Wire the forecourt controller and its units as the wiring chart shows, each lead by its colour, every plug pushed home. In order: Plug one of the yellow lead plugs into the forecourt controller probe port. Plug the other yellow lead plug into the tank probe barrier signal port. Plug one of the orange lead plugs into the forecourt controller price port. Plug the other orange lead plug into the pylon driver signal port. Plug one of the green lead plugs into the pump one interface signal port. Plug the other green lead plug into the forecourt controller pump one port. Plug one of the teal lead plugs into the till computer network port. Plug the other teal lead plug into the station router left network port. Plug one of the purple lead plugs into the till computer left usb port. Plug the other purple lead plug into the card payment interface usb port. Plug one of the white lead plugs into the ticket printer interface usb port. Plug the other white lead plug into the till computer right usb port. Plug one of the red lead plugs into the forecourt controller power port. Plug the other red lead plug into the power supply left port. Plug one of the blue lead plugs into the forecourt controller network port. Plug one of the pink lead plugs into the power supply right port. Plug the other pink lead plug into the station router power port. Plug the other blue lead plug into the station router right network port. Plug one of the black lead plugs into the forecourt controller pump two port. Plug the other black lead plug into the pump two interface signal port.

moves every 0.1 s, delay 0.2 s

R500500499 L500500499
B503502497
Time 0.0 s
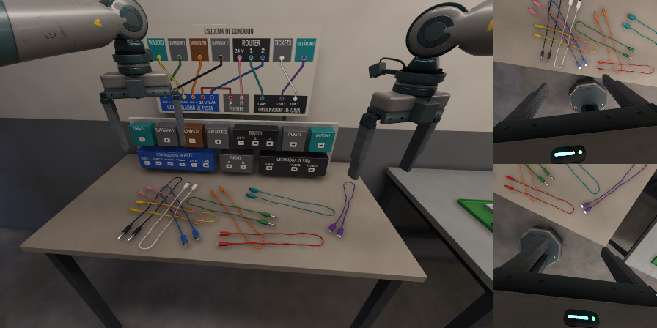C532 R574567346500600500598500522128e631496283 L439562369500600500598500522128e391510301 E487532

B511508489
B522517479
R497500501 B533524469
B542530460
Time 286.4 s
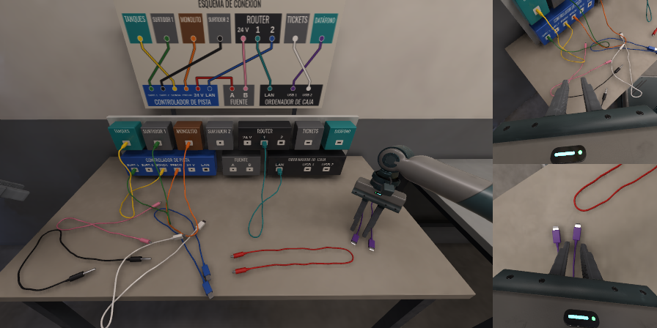C536 R591648353484597481424500565025e643581292 L362590342533582547582500443029e330562231 E500536

R500489496500500501504
R498478492498500502500
R495463488492500507500
R490456486485500512500
R488461486482500515500
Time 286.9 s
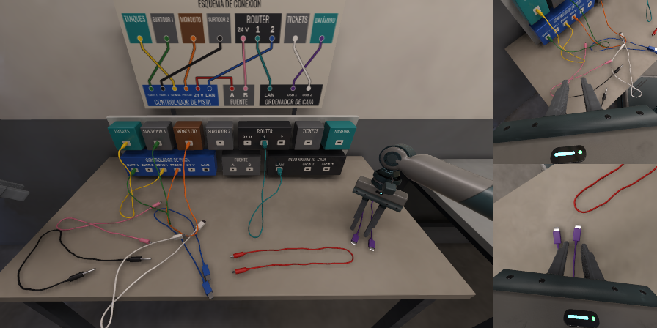C536 R591645352483596480424499565029e644580291 L362590342533582547582500443029e330562230 E500536

R487474487482500515500
R491492491486500512500
R495505494490500508500
R498509497
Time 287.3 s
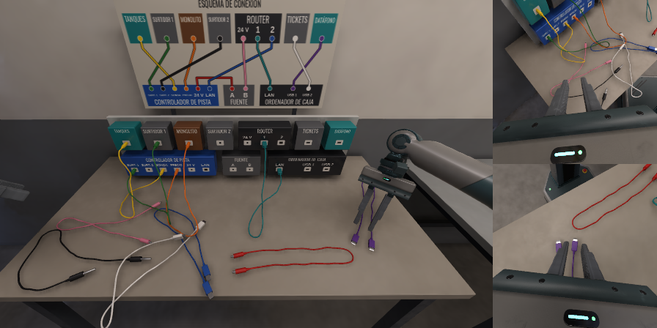C536 R587632347467587462424500565029e641579295 L362590342533582547582500443029e330562230 E500536

hold
hold
hold
R500513500500498500500e497503503
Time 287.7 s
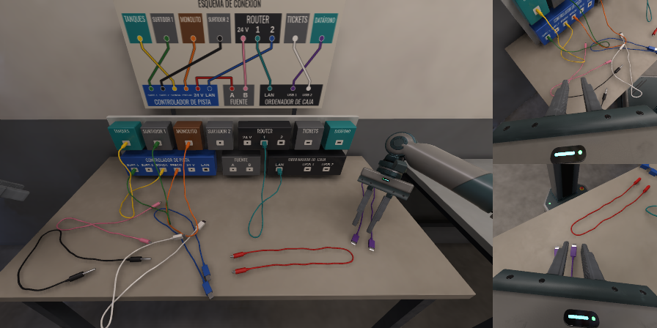C536 R586634347463582457424500565029e640581296 L362590342533582547582500443029e330562230 E500536

R500525500500497501500e495508504
R500533500500497501500e494511504
R500532500500498500500
R500526499
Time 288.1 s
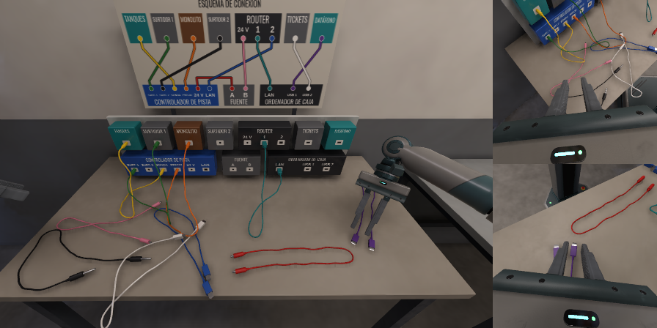C536 R586640347463582455422500563029e639583297 L362590342533582547582500443029e330562230 E500536

R500519499
hold
hold
R500502499500500500470
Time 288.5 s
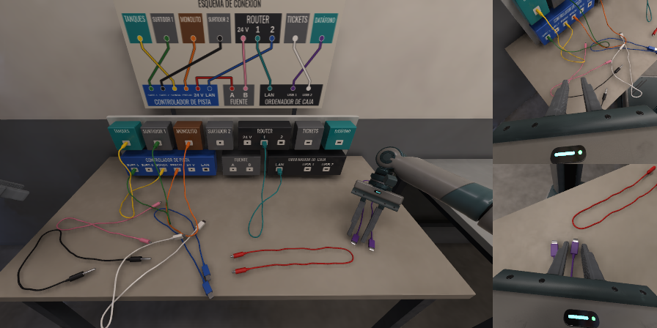C536 R586647347464582455422500562029e638586297 L362590342533582547582500443029e330562231 E500536

hold
hold
hold
hold
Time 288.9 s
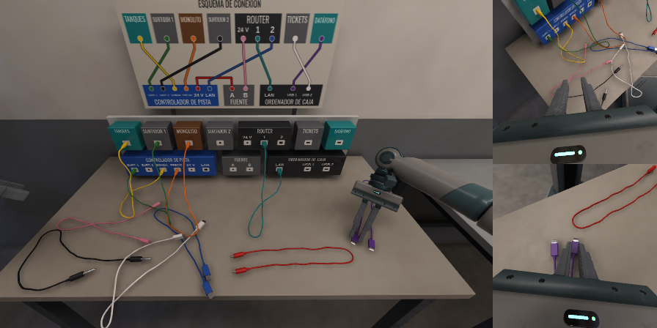C536 R586647347464582455422500562016e638586298 L362590342533582547582500443029e330562231 E500536

hold
R501491502501501500500
R502479506501504500500
R502465514500514500500
R501459521500526500500
R498462528500536500500
R496468533500542500500e516486484
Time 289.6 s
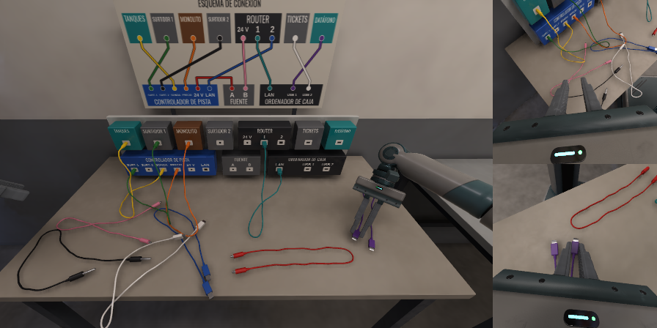C536 R586642349462582457425500566016e638583297 L362590342533582547582500443029e330562230 E500536

R493476535500545501500e516488483
R491481536500547501500
R489487536500548501500
R488491535500548500500
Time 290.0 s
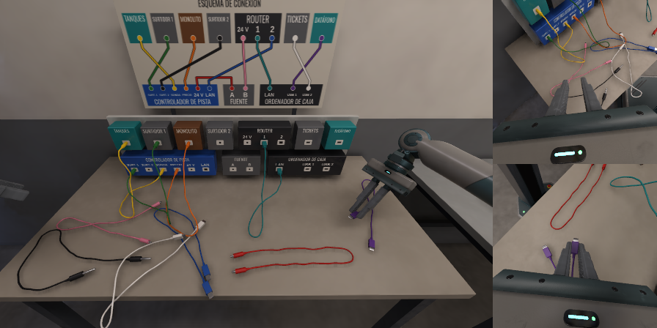C536 R585629361446582481467501594016e644578291 L362590342533582547582500443029e330562231 E500536

R488495535501548500500
R487497534501547500500
R486498533501546501500
R485500532501546500500e501495500
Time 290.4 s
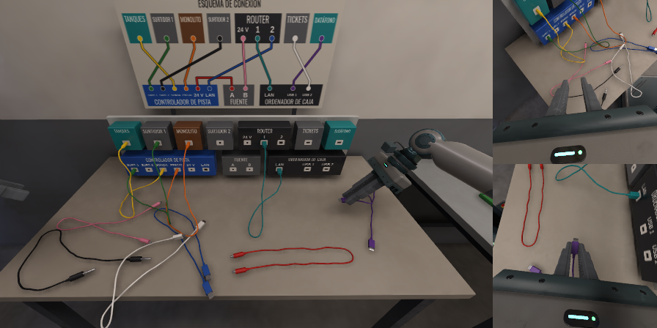C536 R581627373445582512522501597016e648577285 L362590342533582547582500443029e330562231 E500536

R484502531500545500500e496497508
R483502531501545500500e488507517
R481504532501545501500e479517526
R480506534501546501500
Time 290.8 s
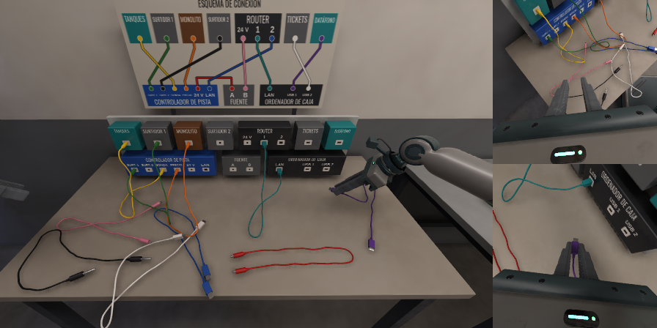C536 R576627384459583538568500573016e647576287 L362590342533582547582500443029e330562231 E500536

R478508538501546500500
R476509540501544500500
R478511542501536500500
R483511543501526500500
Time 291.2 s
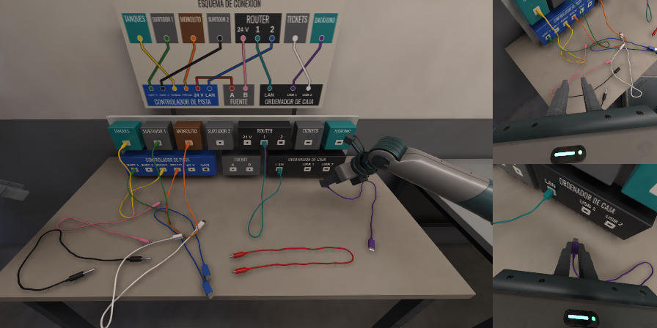C536 R570629394479582553594501535016e640582296 L362590342533582547582500443029e330562231 E500536

R490509538500515500500
R495506531
R499503520
hold
